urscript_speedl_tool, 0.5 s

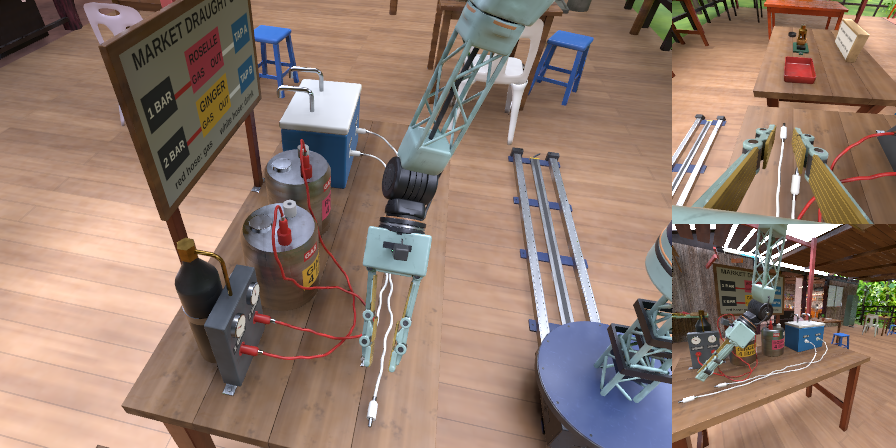R 95 740 431, -15 71 -68, -96 5 27, 34. Camera 851, 1 68 73, 100 -1 0

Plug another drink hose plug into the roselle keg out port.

speedl(in_tool([0.037, -0.007, 0.084, 0.07, -0.01, -0.18]), a=5)
rq_move(206)
